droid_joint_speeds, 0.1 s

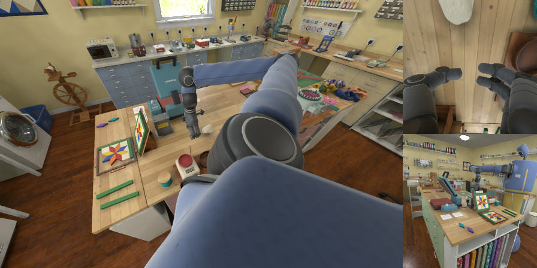R joints 103 97 -111 132 -85 -7 -17, 407 -577 92, 1 0 -100, -79 61 0, 29, tips 0 -27 159, 15 25 160, -15 25 160. Torso joints 766. Base. Head -63 47. Camera 90 -81 721, 30 -61 -74, -89 -45 0

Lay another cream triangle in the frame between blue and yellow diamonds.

[-0.79, 0.46, 0.63, 0.02, 0.17, -0.08, -0.38, 0.80, 0.000, 0.000, 0.000, 0.000, 0.000, 0.000, 0.000, 0.000, 0.000, 0.035, 0.000, 0.000, 0.00, 0.00, 0.00]
